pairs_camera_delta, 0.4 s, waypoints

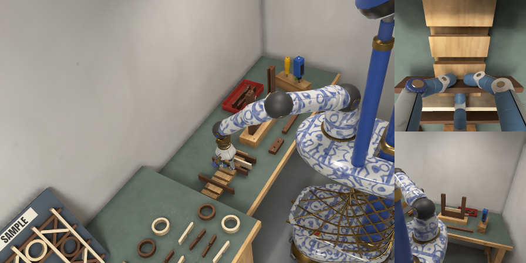R 146 157 1779, 19 65 73, -44 -61 66, 15, tips 0 -16 145, 13 7 144, -13 7 145. Base. Camera 1395, -15 -71 -69

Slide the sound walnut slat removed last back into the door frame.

position x=-5 y=-25 z=-25 grip=-14 thumb thumb_x=+0 thumb_y=+1 thumb_z=+0 index index_x=-1 index_y=+0 index_z=+0 middle middle_x=+3 middle_y=-1 middle_z=-1 | base forward=+0 left=+0 turn_left=+0.0
